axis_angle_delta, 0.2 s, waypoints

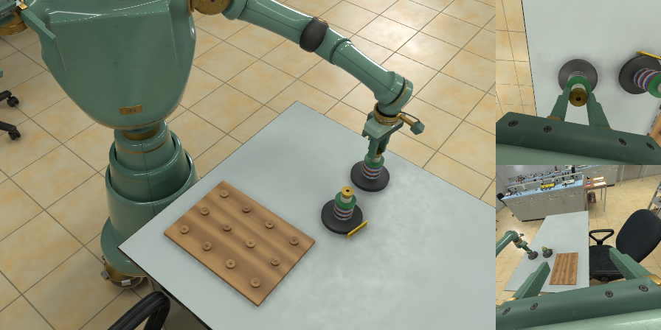R 412 -130 580, 59 65 -48, 75 -66 4, 110. L 347 640 114, 1 -1 -100, 48 -88 1, 31. Base. Camera 1210 119 1106, -66 12 -74, 19 98 0

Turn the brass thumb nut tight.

right position: -0.1 0.0 0.0; rotation: 0.43 -0.86 -0.26 0.2
left position: -0.1 0.0 -0.2; rotation: 0.01 0.06 -1.00 1.3; gripper: 6.0
base: 0.0 0.0 0.0
